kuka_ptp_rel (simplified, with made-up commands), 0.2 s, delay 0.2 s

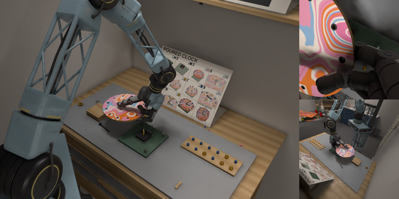R joints -42 38 -14 111 38 45 42, 523 377 967, -23 21 -95, 71 -63 -31, 66, tips 0 -117 161, 30 -12 164, 0 -27 118, -30 -13 163. Torso joints 582. Camera 164 -516 1778, 32 74 -59, 92 -39 2

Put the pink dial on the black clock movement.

PTP_REL {A1 2.22, A2 -0.48, A3 -0.96, A4 1.63, A5 1.81, A6 -1.43, A7 0.78}
GRIP(70.9)
